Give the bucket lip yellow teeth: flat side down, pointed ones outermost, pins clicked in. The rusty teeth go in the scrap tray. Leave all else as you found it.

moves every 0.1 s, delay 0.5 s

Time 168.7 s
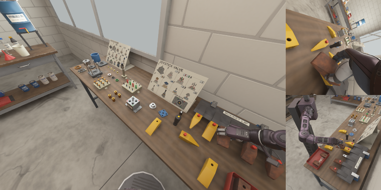C546 R608629299516594530411500546038t514515605i520565605m505565605r491536547l482535543e616563215

hold
B499501497
B498505487
B496511472
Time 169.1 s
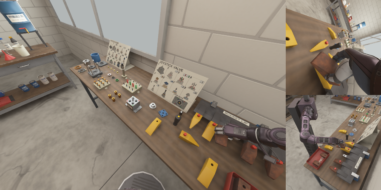C546 R607630301515594531410500544038t514515605i520565605m505565605r491536547l482535543e616565218

B494516457
B493521446
B492525437
B491527431
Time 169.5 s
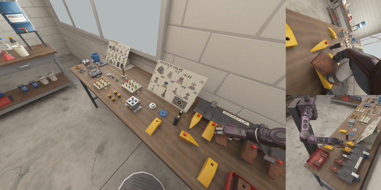C546 R607630301515594531410500544038t513515605i520565605m505565605r491536547l482535543e615565217

Rt502542481i498477494m500478492 B491528428
B491528428
B491526432
B492523439
